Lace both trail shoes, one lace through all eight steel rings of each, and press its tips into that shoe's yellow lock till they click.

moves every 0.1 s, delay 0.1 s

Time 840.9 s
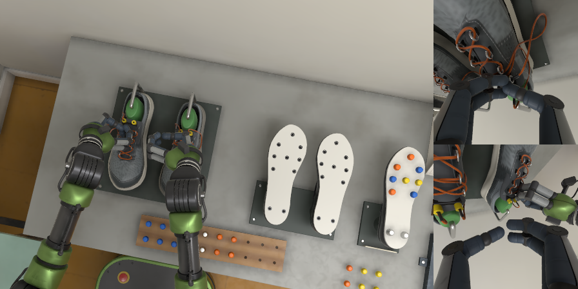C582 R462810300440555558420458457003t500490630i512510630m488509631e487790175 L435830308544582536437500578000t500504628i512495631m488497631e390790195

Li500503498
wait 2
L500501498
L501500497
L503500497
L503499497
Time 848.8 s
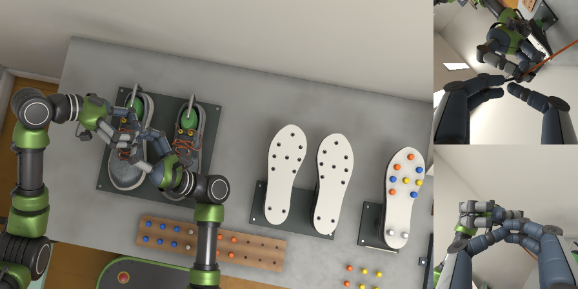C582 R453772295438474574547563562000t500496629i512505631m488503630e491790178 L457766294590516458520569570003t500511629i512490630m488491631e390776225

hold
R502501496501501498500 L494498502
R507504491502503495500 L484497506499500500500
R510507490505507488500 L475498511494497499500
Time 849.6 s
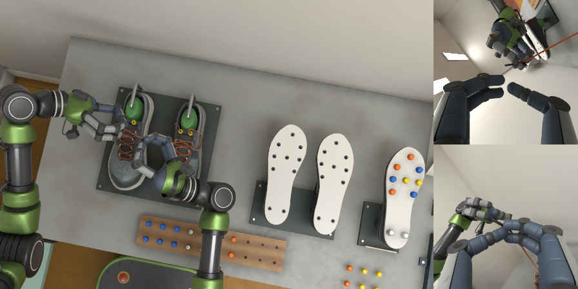C582 R457776293444481581570542558000t500496629i512505631m488503630e491791171 L447767299594506466517579559003t500511629i512490630m488490631e384777225

R503512501513517469500 L477511507472483495500
R503512502514516468500 L479511507472484495500
R503512502514514468500 L479512506473484495500
R502512502515512468500 L480513504473485495500
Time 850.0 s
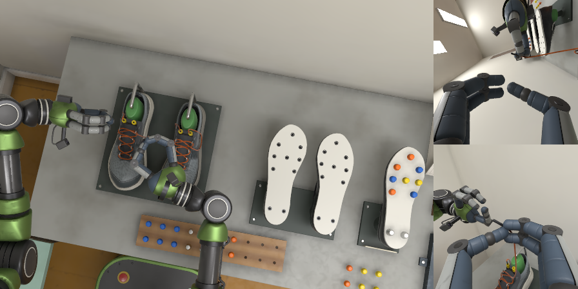C582 R458781294455485588589503546000t500496629i512505631m488503630e490792166 L439770302599491486513593533003t500511629i512490630m488490631e380781220

R502512502515511468500 L481514501472485495500
R501512503516510467500 L482515499472485495500
R501512503516509467500 L483516497472486495500
R500512503516507466500 L485518494472486495500
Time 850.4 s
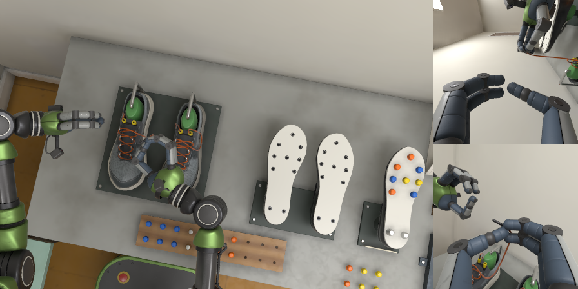C582 R459785296461484591587461530000t500496629i512505631m488503630e490793164 L432775303598483509516599503003t500511629i512490630m488490631e378785212

R500512503516506466500 L486520492471487495500
R501512504516505466500 L488521490471487495500
R501512504516504467500 L489522488471488495500
R500512504516504467500 L489523486471489495500
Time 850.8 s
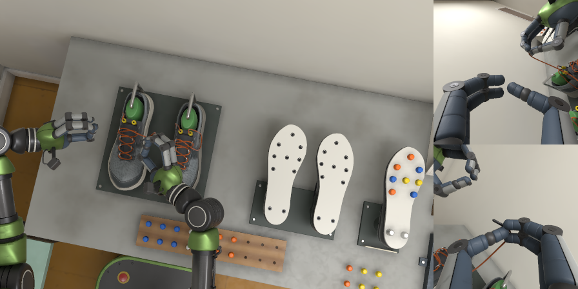C582 R459789297460481590566426513000t500496629i512505631m488503630e489793163 L427782302594484530525593473003t500511629i512490630m488490631e378788203

R500512504516504466500 L489523485470489494500
R500512504516504466500 L490523485470489494500
R500512504516504466500 L491523485470489495500
R499512504516504466500 L491523485470489495500
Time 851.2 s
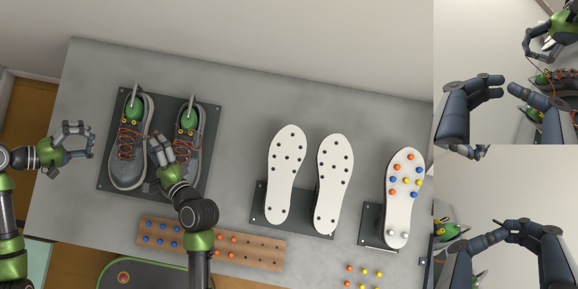C582 R458794299456479588531405493000t500496629i512505631m488503630e489793162 L424790297588491547537576447003t500511629i512490630m488490631e378791194

R500512504516504466500 L490523485470489495500
R499511505517504466500 L490524485470489495500
R499512506517504466500 L490523486471489495500
R497514509516504466500 L491523486471489495500
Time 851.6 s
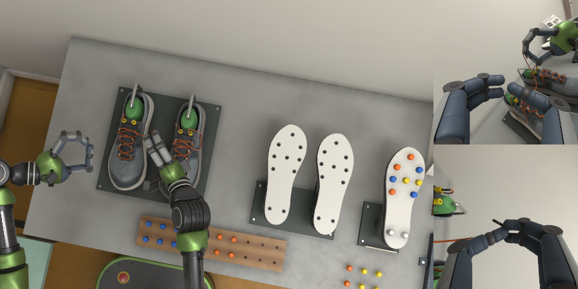C582 R458798301452480585491404473000t500496629i512505631m488503630e488793162 L420799293580505559549551429003t500511629i512490630m488490631e378793186

R494517514516504467500 L491523487471489495500
R487520523514503471500 L493525489470489495500
R478524534510502479500 L496526492470489495500
R472526535506501488500 L505527500473490495500
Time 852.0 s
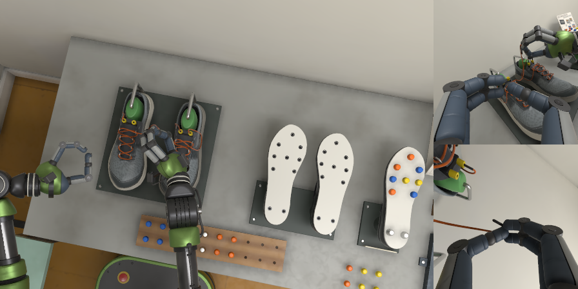C582 R455805307448483584457421457000t500496629i512505631m488503630e486792169 L417808289573522565561521424003t500511629i512490630m488490631e379793180

R470529525 L516527511479492496500
R472528509 L524524520487495498500
R478524497 L526518521
R485517492 L521511516498499500500
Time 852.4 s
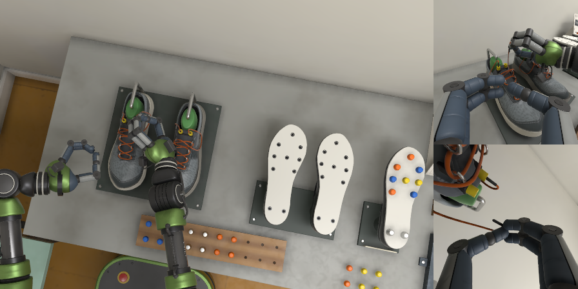C582 R445814315447483583451426454000t500496629i512505631m488503630e483790178 L422818293568534565569500427003t500511629i512490630m488490631e379793185

R492509493
L505501503
hold
hold
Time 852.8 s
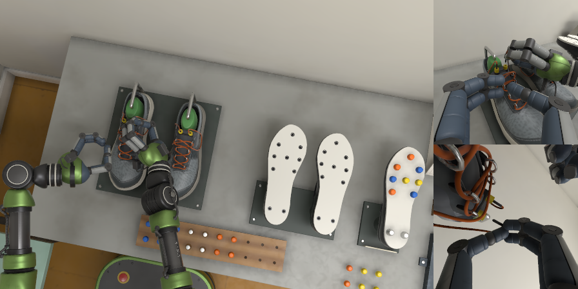C582 R442818313447483583451426454000t500496629i512505631m488503630e482790177 L426820297568534565569500428003t500511629i512490630m488490631e380792187

hold
hold
hold
hold
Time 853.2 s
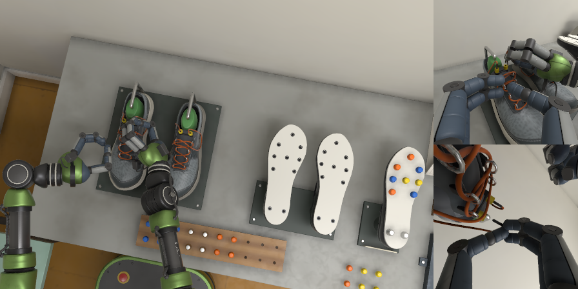C582 R442818313447483583451426454000t500496629i512505631m488503630e482790177 L426820297568534565569500428003t500511629i512490630m488490631e380792187

hold
hold
hold
hold
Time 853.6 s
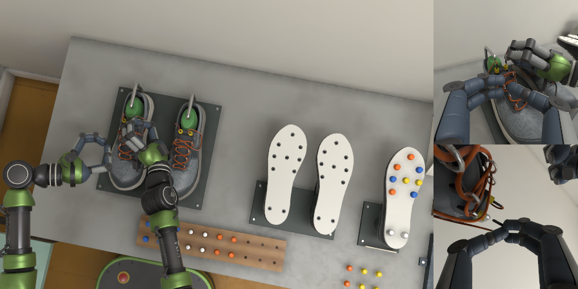C582 R442818313447483583451426454000t500496629i512505631m488503630e482790177 L426820297568534565569500428003t500511629i512490630m488490631e380792187

hold
hold
hold
hold
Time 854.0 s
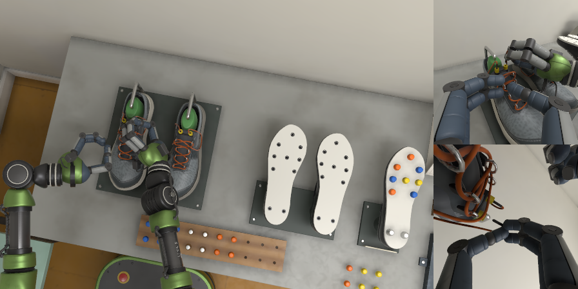C582 R442818313447483583451426454000t500496629i512505631m488503630e482790177 L426820297568534565569500428003t500511629i512490630m488490631e380792187

hold
hold
hold
hold
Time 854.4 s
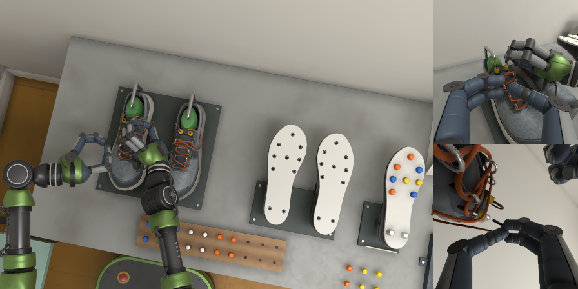C582 R442818313447483583451426454000t500496629i512505631m488503630e482790177 L426820297568534565569500428003t500511629i512490630m488490631e380792187

hold
R501502499501501500500 L502492506489492505500
R502504499 L504484512479483509500
R502504499 L506477518471476512500
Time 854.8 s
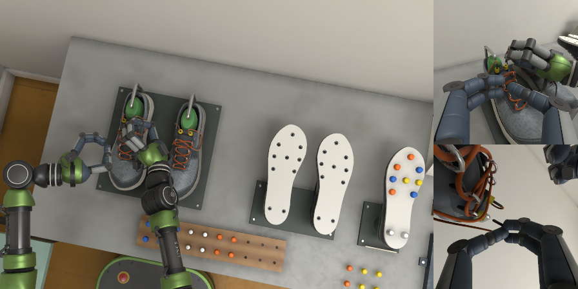C582 R442818313448483584451426455000t500496629i512505631m488503630e482790178 L426819298564540565572497431003t500511629i512490630m488490631e380792187

R501503499501500500500 L507476519468474513500
R501503499 L508477521467472512500
R500503499 L510479522466470512500
R500502499 L513484521465467510500
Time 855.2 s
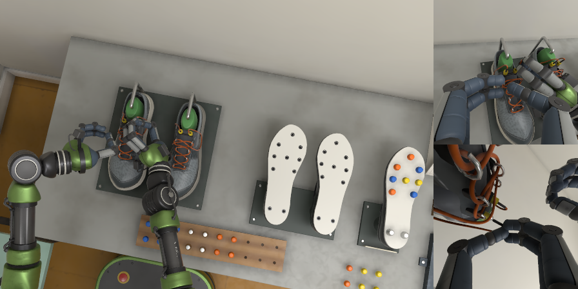C582 R443820313448482584451426454000t500496629i512505631m488503630e482789178 L428812305536572559590488459003t500511629i512490630m488490631e383790197

R500502499 L515489520464465508500
R500502499 L518495518464463506500
R500502499 L519499518465462504500
L520501517466461504500
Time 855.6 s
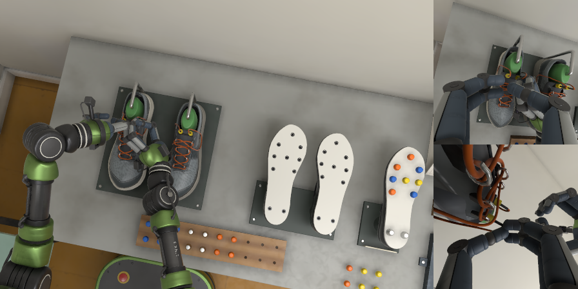C582 R442821313448482584451426454000t500496629i512505631m488503630e482789178 L432810312509594532599488504003t500511629i512490630m488490631e391783215

L519502516469463503500
L513501511478474502500
hold
hold
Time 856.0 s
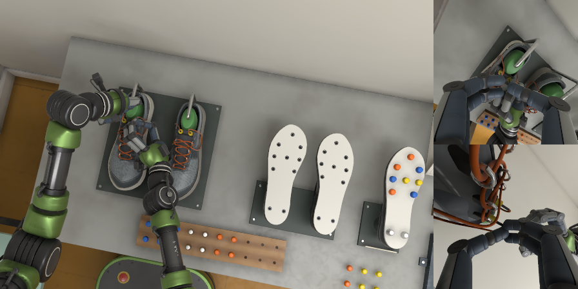C582 R443821313448482584451426454000t500496629i512505631m488503630e482789179 L437811317500600501590500544003t500511629i512490630m488490631e397773228

L500499498
hold
hold
R501500500499500502500 L504505498
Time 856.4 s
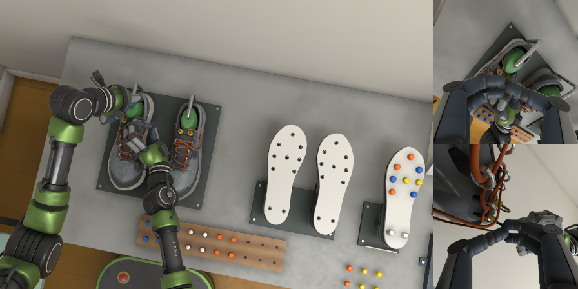C582 R442821313448482584451426454000t500496629i512505631m488503630e482789178 L438811317500600500589500545003t500511629i512490630m488490631e397773228

R501501500498500504500 L509511497
R501501499497500506500 L512517496
R500502499497500507500 L513519496
R500502499497499507500t500503499 L510518496
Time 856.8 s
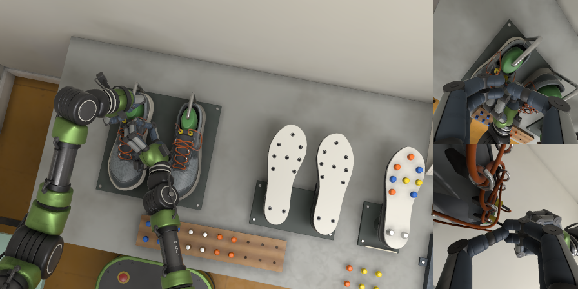C582 R443822313449482584454423456000t500496629i512505631m488503630e482789179 L440815316500600500589500545003t500511629i512490630m488490631e399774227

R500502499497499506500 L506515497
R500501499498499504500 L502511499
R500501499499500502500 L500508499
L500507499
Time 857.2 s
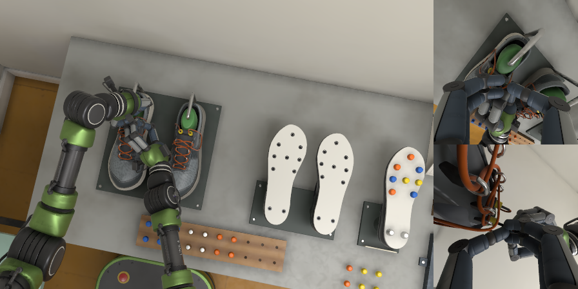C582 R443822313449481584460419458000t500497629i512506631m488503630e482789179 L443820316500600500589500545003t500511629i512490630m488490631e399774226

R500501499 L499506499
R500501499 L499507499
L498507498
R500501500 L498508497
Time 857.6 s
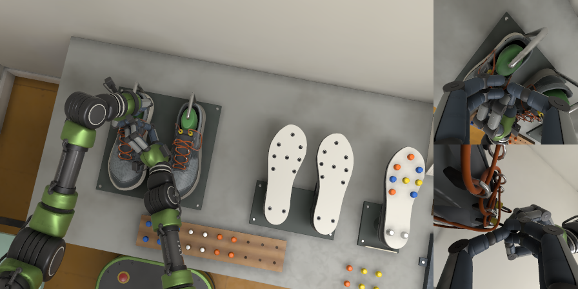C582 R443823313450481584460418458000t500496629i512506632m488504630e482789179 L442822316500600500589500545003t500511629i512490630m488491630e399774226

R500501500 L498508497
L497509497
L497510497m500496503
Lm500495505
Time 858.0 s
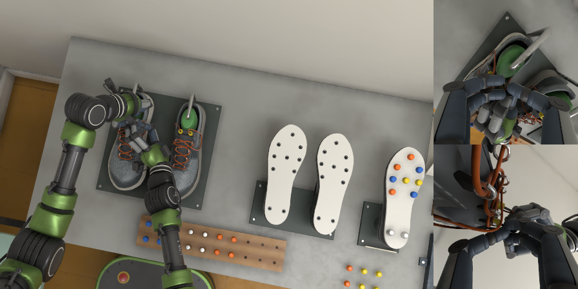C582 R443823313450481584460418458000t500496629i512506631m488504631e482789179 L442824316500600500589500545001t500511629i512490630m488494627e398775226

Lm500493506
Li500501500m500492507
Lm500491508
Li500501501m500490509
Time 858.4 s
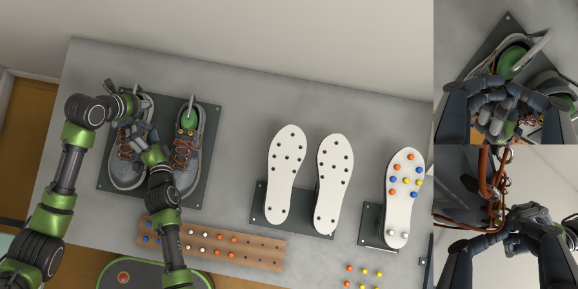C582 R443824313450482584460419458000t500496629i512505631m488504631e482789179 L441825316500600500589500545001t500511629i512490630m488495626e398775226

Li500500501m500490509
Lm500489509
Lm500488510
Lm500488510
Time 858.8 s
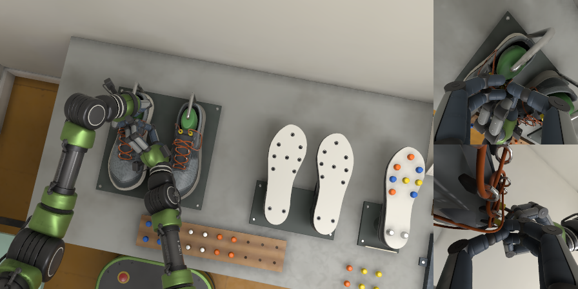C582 R443824313449481584460419458000t500496629i512505631m488504631e482789179 L441824316500600500589500545001t500511629i512491631m488494628e398775226

Lm500487510
Lm500486510
hold
Rt500500499i500499498m500500499 Lm500485509
R500498500t500496500i500503499m500504500
Rt500494501i500504499m500506500 Lm500484510
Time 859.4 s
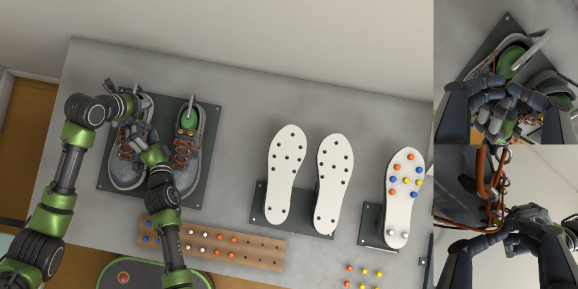C582 R443824313449481584460419458000t500496629i512505631m488504630e482789179 L442824316501600500589500545002t500511629i512491631m488493629e398774226

Rt500493501i500505499
Rt500494502i500506500 Lm500483510
Rt500495501i500507501
Rt500496501i500508501 Lm500482510
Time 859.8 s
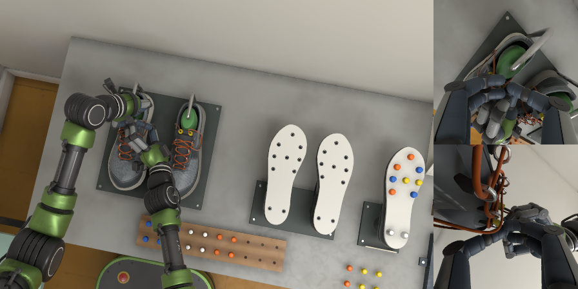C582 R442824313450481584460419458000t500490629i512505629m488509630e482789180 L442824316501600500589500545002t500511629i512491631m488493630e398774226

Rt500497501i500508502
Ri500509502 Lm500482510
Rt500499501i500509503 L498504496m500482510
Rt500500501i500509503 L499493496m500482510
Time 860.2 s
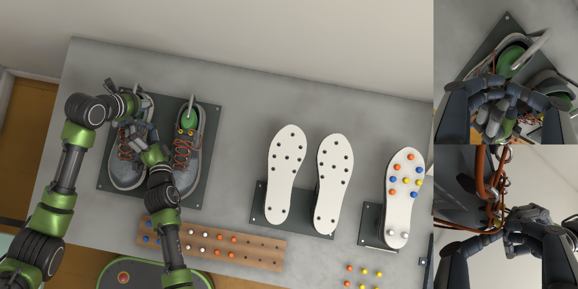C582 R443824313450481584460419458004t500487630i512507629m488510630e482789179 L442824316501600500589500545002t500511629i512491631m488492630e398774226

R501497498500500499500 L499481496m500482509
R503497494499500492500t500502500i500506504 L497472495
R506494490499501487500t500502499 L491467493m500489504
R508487484499501486500i500500502 L482468491m500501498
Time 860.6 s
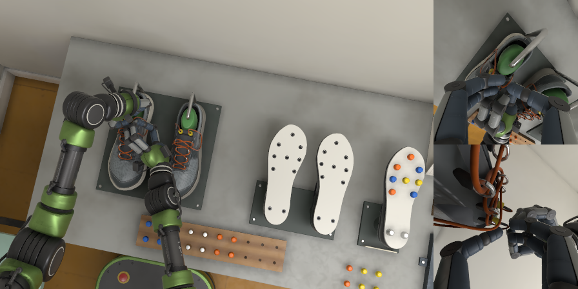C582 R443823312449483584456420458007t500488630i512515632m488510630e483790177 L441818315500600500589500545010t500511629i512491631m488476639e398775226

R510481481500501490500i500495499 L475471489m500512493
R510476480500500494500i500494498 L472474487m500515492
R509477483 L471476488
R505484489 L473479489
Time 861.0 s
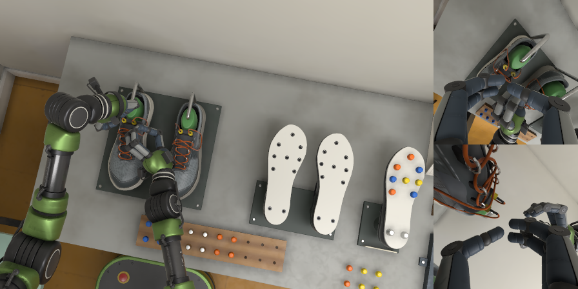C582 R447816306448490585447426459005t500489630i512511631m488510630e485792168 L433808311500600500589499545005t500511629i512491631m488486633e394777223

R502493494 L477483490
L485488494
hold
L498498498
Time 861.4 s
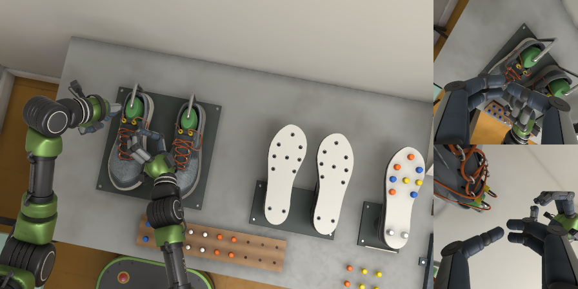C582 R448814305448490585447426459004t500489630i512510631m488510630e485792166 L426802309500600500589500545003t500511629i512491631m488490631e392778222

hold
R500499499
hold
R500499499t500499500i500502500m500502500 Lt500502500i500498499m500499499
R507496495500499498500t500490500i500510500m500510500 L499498498506505502500t500510500i500490499m500490499
R517491488500497494500t500487500i500513500m500513500 L497497495513512504500t500513500i500487500m500487500
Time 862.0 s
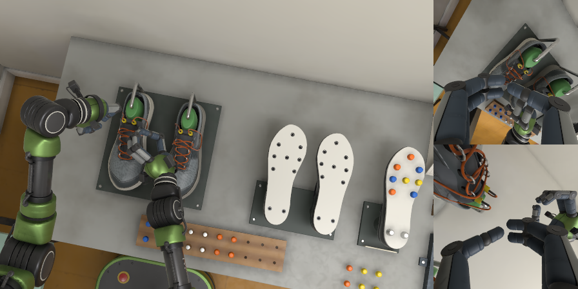C582 R448814304448490585447426458005t500488630i512511631m488510630e486792166 L426802308500600500589500545005t500512629i512490631m488490631e392779222

R530485480499495488500 L495496492520518506500
R540480474499493484500 L495495491522521506500
R545477469499491482500 L495495491523522507500i500497500
R547476468500490481500 L495495491522522508500
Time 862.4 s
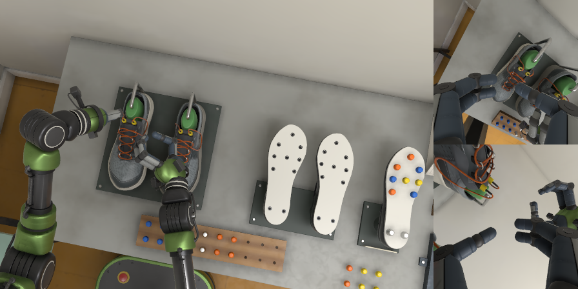C582 R458809298442499581440434456029t500476630i512522631m488522631e488793158 L424801307496597522597498525029t500524629i512478631m488477631e390784212

R548475467500490480500 L494496492522522509500
R548475467500490479500 L493496492522522510500
R549475467499490479500 L493496492522522511500
R548475467499490479500 L493496491521521511500
